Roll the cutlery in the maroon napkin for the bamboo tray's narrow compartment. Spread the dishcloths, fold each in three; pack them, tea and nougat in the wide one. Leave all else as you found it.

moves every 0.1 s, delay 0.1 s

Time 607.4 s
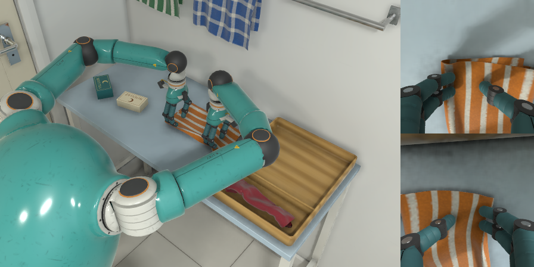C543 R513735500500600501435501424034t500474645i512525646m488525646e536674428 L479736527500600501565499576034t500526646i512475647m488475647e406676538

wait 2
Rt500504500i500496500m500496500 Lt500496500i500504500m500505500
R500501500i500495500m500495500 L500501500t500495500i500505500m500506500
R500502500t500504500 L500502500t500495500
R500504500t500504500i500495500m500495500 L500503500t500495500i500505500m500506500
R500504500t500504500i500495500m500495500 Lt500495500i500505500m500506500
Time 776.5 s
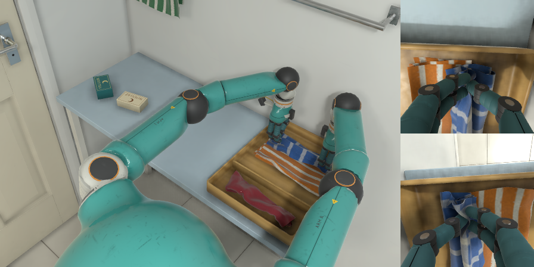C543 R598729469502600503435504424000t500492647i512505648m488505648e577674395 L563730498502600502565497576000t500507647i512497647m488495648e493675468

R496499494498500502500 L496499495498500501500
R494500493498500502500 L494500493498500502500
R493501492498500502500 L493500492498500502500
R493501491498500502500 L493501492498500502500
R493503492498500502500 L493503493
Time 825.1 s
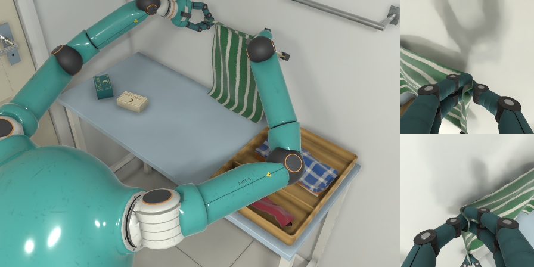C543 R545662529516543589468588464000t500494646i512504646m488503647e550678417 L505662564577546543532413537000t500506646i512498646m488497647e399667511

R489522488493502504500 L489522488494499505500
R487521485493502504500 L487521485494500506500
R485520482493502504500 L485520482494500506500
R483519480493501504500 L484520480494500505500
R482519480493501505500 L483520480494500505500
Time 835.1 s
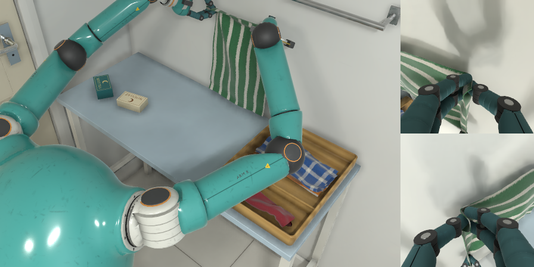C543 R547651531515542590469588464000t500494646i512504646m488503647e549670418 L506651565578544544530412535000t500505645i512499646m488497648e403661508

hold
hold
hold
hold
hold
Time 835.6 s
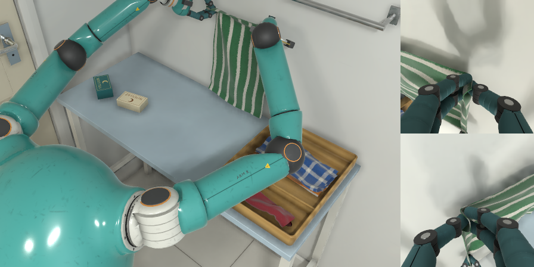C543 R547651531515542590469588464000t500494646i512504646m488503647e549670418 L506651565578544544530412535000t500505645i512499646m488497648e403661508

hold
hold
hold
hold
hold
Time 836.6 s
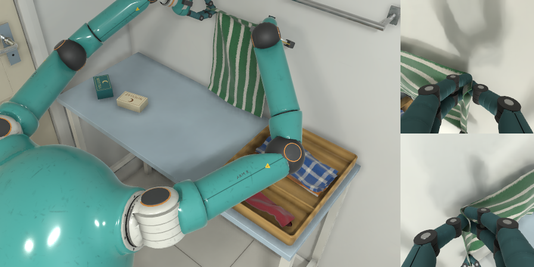C543 R547651531515542590469588464000t500494646i512504646m488503647e549670418 L506651565578544544530412535000t500505645i512499646m488497648e403661508

hold
hold
hold
hold
hold
hold
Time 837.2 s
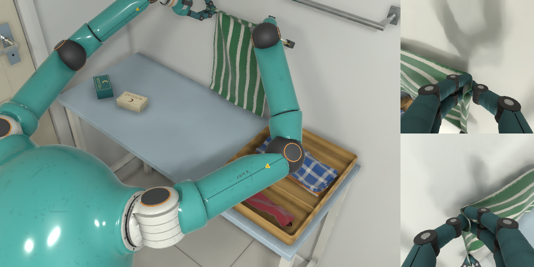C543 R547651531515542590469588464000t500494646i512504646m488503647e549670418 L506651565578544544530412535000t500505645i512499646m488497648e403661508

hold
hold
hold
hold
hold
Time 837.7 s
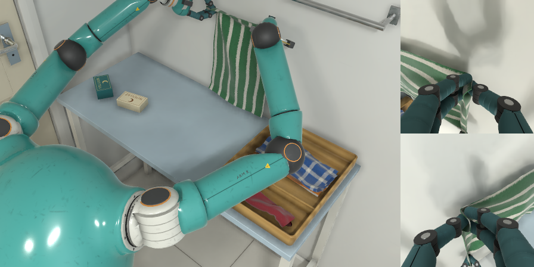C543 R547651531515542590469588464000t500494646i512504646m488503647e549670418 L506651565578544544530412535000t500505645i512499646m488497648e403661508

hold
R494505493 L494505494499500500500
R486510486498500501500 L488512487498500501500
R480514480495500503500 L482517480496500503500
R477518475493501504500 L478519474494500505500
R477522473492502505500 L478523473492500507500
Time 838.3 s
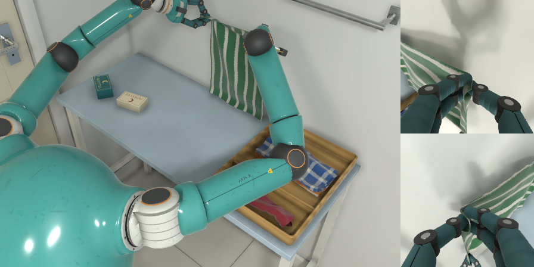C543 R541656524514546588466586460000t500494646i512504646m488503647e551672415 L500656559576549542533414539000t500505645i512499646m488497648e396664511

R478524475490502506500 L479525474491500509500
R479527477489502507500 L480527476491500509500
R480529478489502507500 L481530477491500508500
R481531478489502506500e503503494 L482531478490500508500
R481531478489502506500e503503494 L483531479490500508500
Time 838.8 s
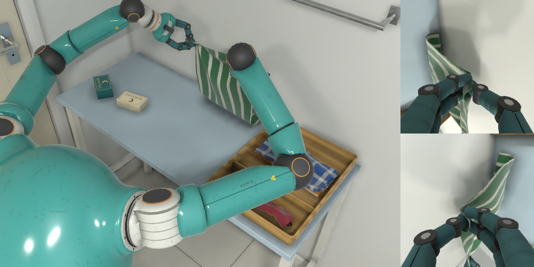C543 R529671510512563577455573448000t500494646i512504646m488503647e553674410 L488672545568565534544427552000t500505646i512499646m488497647e385669514

R482530479489502506500e502504496 L483531479491500508500
R483531480490502505500 L483531480492500508500
R483533480490502505500 L483533480492500509500
R483533481489502505500 L484533480492499509500e491506501
R483532481489501505500 L484532481493499508500e489506500
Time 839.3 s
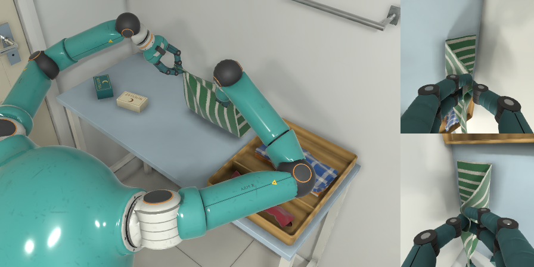C543 R519689498508577563446557437000t500494646i512504646m488503647e554677407 L479690533556579523554444563000t500505646i512499645m488497647e379674515

R482532480490501506500 L483532480492500508500
R482531479490501505500 L483531479492500508500
R482533479489501505500 L483534479492499509500
R482530480490501505500 L483531480493499509500
R482531479489501505500 L482531479492500508500
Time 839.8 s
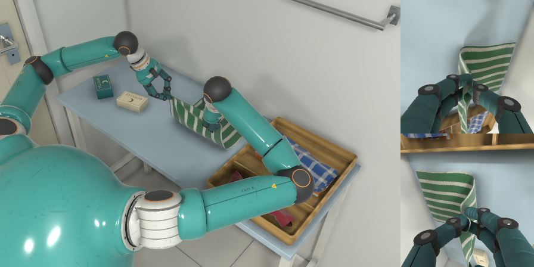C543 R509707487501588547440538429000t500494646i512504646m488503647e554682406 L469708522543590512560462571000t500505646i512499645m488497647e374679515

R481531479489501505500 L482530478492500508500
R481531479489501506500 L482530478492500509500
R481530478490501506500 L482530478492500509500
R481529478489501505500 L482530478492500509500
R483526479490500504500 L483527479492500508500
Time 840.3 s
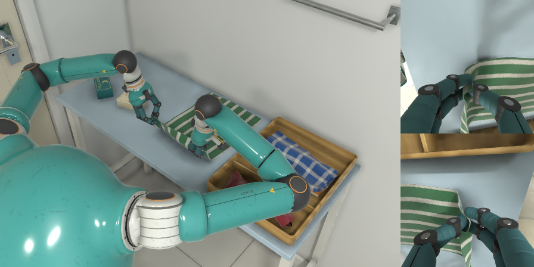C543 R498724474492595529436517425000t500494646i512504646m488503647e554690406 L458725509528596499564483575000t500505646i512499645m488497647e370685514

R484523482491500504500 L484524482493500506500
R487517485493500503500 L487517485495500505500
R490509489496500502500 L490510489496500504500
R494504493498500502500 L495504494
R498501498499500501500 L498501498
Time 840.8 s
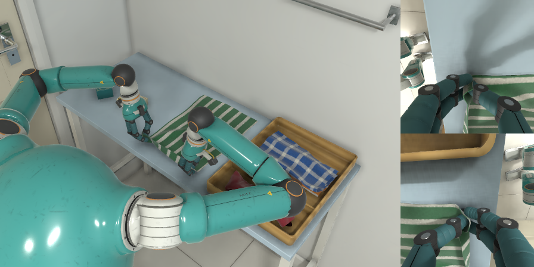C543 R491734466487598516435504424000t500494646i512504646m488503647e552696407 L451734501518598489565497576000t500506646i512499645m488497647e367690513

R500500500
hold
Lm500514493
R500500501t500512494i500494497m500493496 Lt500490494i500503498m500508496
Rt500499497i500504499m500504498 Lt500502498i500493500m500496498
R501500501t500490499i500511500m500512500 Lt500510499i500486501m500488499
R501501501t500489500i500512501m500513500 Lt500512500i500485502m500486500
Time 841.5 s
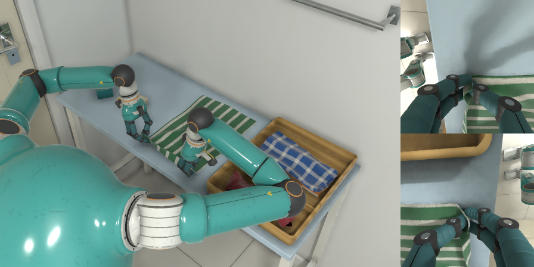C543 R491734466486598516435503424000t500493646i512505646m488504646e552696407 L451734500518598489565497576000t500506645i512498645m488497646e367690513

Rt500490501m500511501 Lt500510501i500489502m500488501
Rt500496501i500504501m500505501 Lt500504501i500495501m500495501
Rt500499500m500501500 Li500499500
hold
Lm500501500
hold
L500500499
R498499498 L498500497
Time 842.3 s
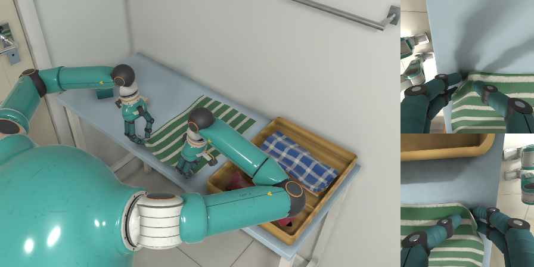C543 R491734466486598516435503424016t500483646i512516647m488516646e552696407 L451734500518598489565497576017t500517646i512484647m488484647e367690513

R496499495499500500500 L496500495500500501500
R493500493498500500500 L494500493500500502500
R492500491497500500500 L492500491499500503500
R492500490497500501500 L491500490499500503500
R492500490497500501500 L491500490499500503500
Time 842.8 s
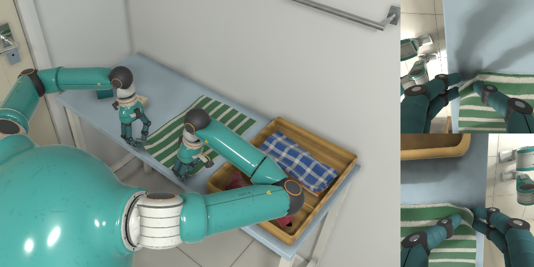C543 R488734462486598513435501424016t500483646i512516647m488516646e552696408 L448734497515598488565499576016t500517646i512484647m488484647e366690513

R491500490496500501500 L492500490498501503500
R491499491496500501500 L492499491498500503500
R493497492497500502500 L493497492498500503500
R494494493498500502500 L494494493498500503500
R497491496 L497491495
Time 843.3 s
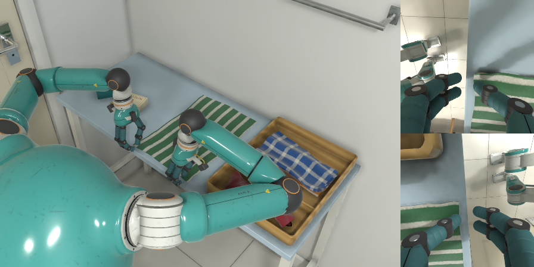C543 R484733457483598507435494424016t500483646i512516647m488516646e551697409 L443733492510598485565505576016t500517646i512484647m488484647e365689513

R499489499499500499500 L499489499500500501500
R501488501 L501488501501500501500
R501488502499499499500 L502488502502500500500
R502488503499500498500e501487507 L503489502
R502489504e501484505 L503489503501500501500e505490502
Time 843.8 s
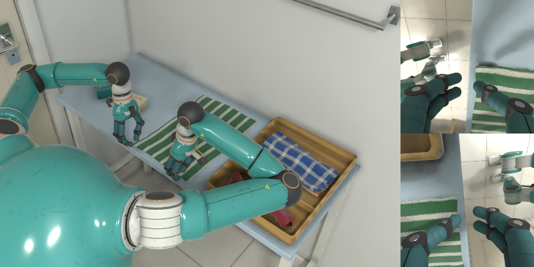C543 R483727457485599505436494424016t500483646i512516647m488516646e550694412 L443727491508599486565505576016t500517646i512484647m488484647e367686514

R503491504500500499500e501486502 L503491504
R503494504e502489500 L503493504
R502497502e501494500
Re500498500
hold
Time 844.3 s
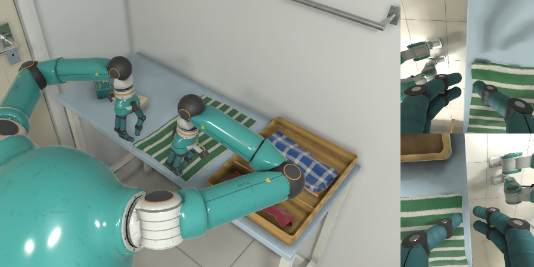C543 R485723459486599505435495424016t500483646i512516647m488516646e551687413 L444724493507599487565505576016t500517646i512484647m488484647e369683515

hold
R503500504t500496500i500504500m500504500 L504499503501500500500t500504500i500496500m500496500
R506499508500500499500t500488500i500512500m500512500 L507498507502500501500t500512500i500488500m500488500
R509498511499500498500t500487500i500513500m500513500 L510497510502501501500t500513500i500487500m500487500
R510497513499500498500 L513497512502501501500m500490500
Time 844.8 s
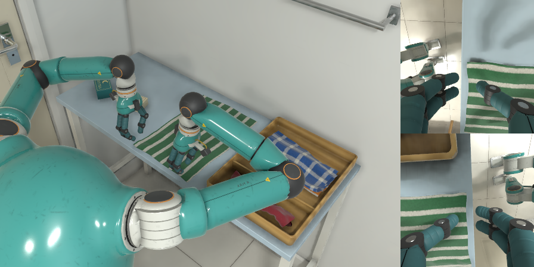C543 R486723461487599505435495424030t500476646i512523647m488522647e551687413 L446723495507599489565504576030t500524646i512477647m488478647e371683515

R510497515500500498500 L514498513502500501500
R511499515500500498500e499490503 L514499512502500501500
R511499515499500498500e499485504 L514499512502500501500
R511499514500500497500e498490505 L513499512503500501500
R510500514500500497500e497496506 L513500512
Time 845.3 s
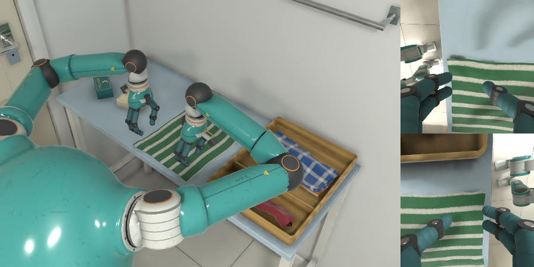C543 R492722469491600503435497424043t500469646i512530647m488529646e550683416 L454722502504600492565503576044t500531646i512470647m488471647e379682515

R510500515500500498500 L514499512503500500500
R511502515499500498500 L514502513503500501500
R511504515499500497500 L514504514503500502500
R511506516499500497500 L515506513503500502500
R510507516499500497500 L514508512502500502500
